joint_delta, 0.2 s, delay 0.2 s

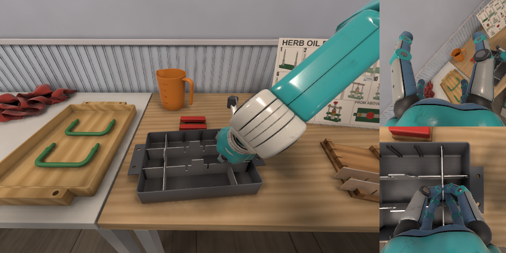R joints 64 43 -105 118 23 -82 -100, 391 -219 59, 53 -19 -83, -77 -52 -37, 2, tips 0 -7 123, 8 0 123, 0 8 123, -7 0 123. L joints 64 63 -15 135 -108 68 -39, 418 135 588, 69 -67 -29, -65 -74 16, 126, tips 0 73 123, 73 0 123, 0 -73 123, -73 0 123. Torso joints 555. Base. Head -20 38. Camera 157 -30 362, 74 -27 -62, -34 -94 0

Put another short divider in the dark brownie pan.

R499501499498499502500518t500488500i512500500m500512500r487500500 B500500500 E500500
